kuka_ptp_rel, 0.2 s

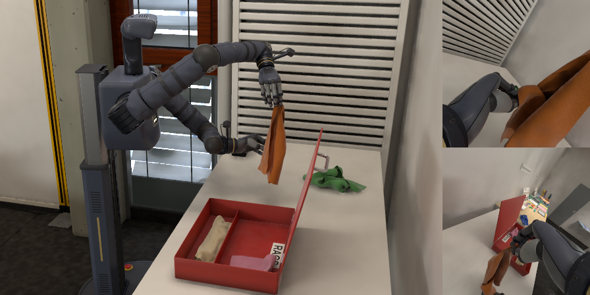R joints 128 -3 -119 64 95 -115 135, 588 -88 1196, 20 -22 -96, 7 -97 24, 0, tips 14 44 122, 22 54 125, 4 53 124, -13 49 122, -27 52 110. L joints 45 7 -75 102 -39 -100 149, 573 -33 991, 90 -35 -27, -40 -90 -17, 0, tips 15 -42 125, 22 -52 126, 4 -52 126, -12 -47 122, -28 -49 110. Torso joints 681. Base. Camera 482 -1881 1747, -5 92 -38, 100 6 0

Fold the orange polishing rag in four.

L: PTP_REL {A1 -0.18, A2 0.33, A3 -0.01, A4 0.48, A5 -0.10, A6 -0.10, A7 -0.06}
L: SET_thumb({thumb_x -0.9, thumb_y 8.7, thumb_z 3.6})
L: SET_index({index_x 0.5, index_y -6.9, index_z 2.7})
L: SET_middle({middle_x -0.4, middle_y -6.1, middle_z 1.6})
L: SET_ring({ring_x -1.0, ring_y -6.0, ring_z 1.0})
L: SET_little({little_x -1.0, little_y -5.0, little_z 1.0})
